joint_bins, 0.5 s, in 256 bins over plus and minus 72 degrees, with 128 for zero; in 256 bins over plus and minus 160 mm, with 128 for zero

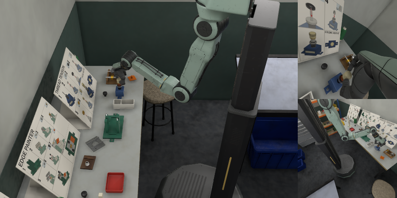R joints 14 7 100 -18 -75 29, 598 -169 95, 0 0 -100, 73 -68 0, 16, tips 22 31 129, 23 81 131, 8 52 89, -13 48 80. Torso joints 743. Base. Camera -103 1222 1313, 26 -70 -66, -94 -34 -1

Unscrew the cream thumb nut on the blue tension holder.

115 143 108 98 93 201 36 128 128 128 128 128 128 128 128 128 128 128 128 128 128 128 128
